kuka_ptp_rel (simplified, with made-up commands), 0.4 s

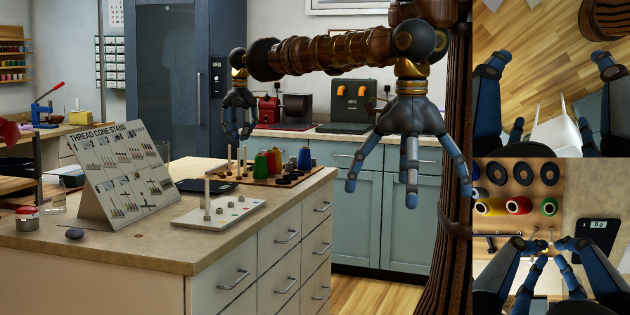R joints 59 80 -88 102 80 -93 9, 681 -350 1037, 0 0 -100, 84 54 0, 28, tips 0 -24 179, 24 0 178, 0 24 179, -24 0 179. L joints 27 84 86 119 -87 -96 -55, 149 747 1099, 0 0 -100, 0 -100 0, 195, tips 0 110 179, 110 0 179, 0 -110 179, -110 0 179. Torso joints 404. Base. Camera 248 2052 1376, 18 -97 -17, -98 -18 0

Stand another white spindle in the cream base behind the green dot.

R: PTP_REL {A1 -0.22, A2 -2.19, A3 -2.20, A4 -1.23, A5 -2.60, A6 1.95, A7 -0.67}
